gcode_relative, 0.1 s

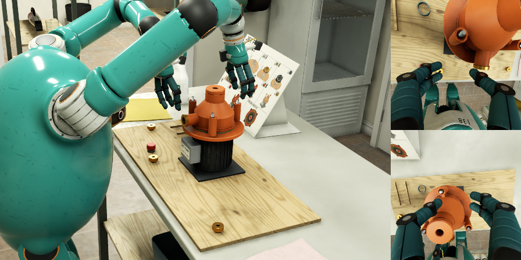R 523 -83 276, 22 0 -98, -3 -100 0, 52, tips 0 -35 145, 12 34 147, -12 34 146. L 355 25 210, 21 -23 -95, 5 -97 24, 51, tips 0 35 145, 12 -34 146, -12 -34 146. Base. Camera -228 -1359 813, 39 82 -42, 91 -42 4

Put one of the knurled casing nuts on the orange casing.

T1 G91 G1 X-8.1 Y-23.1 Z-13.7 A0.0 B1.1 C-0.4 S52.3
T2 G91 G1 X-4.8 Y25.0 Z-12.6 A1.3 B1.3 C0.4 S51.9
